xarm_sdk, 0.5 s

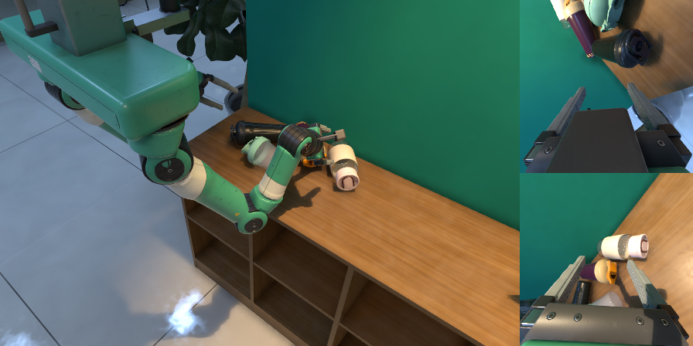R 457 -305 869, 80 10 -58, -44 -55 -71, 80. L 438 101 866, 71 -41 -57, -33 53 -78, 80. Base. Camera -308 -756 1552, 54 51 -67, 69 -73 0
right.set_servo_cartesian([457.2, -305.0, 869.2, -129.7, -23.7, -64.4])
right.set_gripper_position(850)
left.set_servo_cartesian([437.5, 101.2, 865.8, -126.3, 13.8, -130.2])
left.set_gripper_position(850)
base.move(0.0, 0.0, 0.0)

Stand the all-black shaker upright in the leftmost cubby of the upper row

right.set_servo_cartesian([479.3, -359.5, 835.7, -143.8, -35.3, -14.6])
left.set_servo_cartesian([471.7, 71.9, 848.3, -139.4, 26.8, -163.8])
base.move(0.0, -0.2, 0.0)
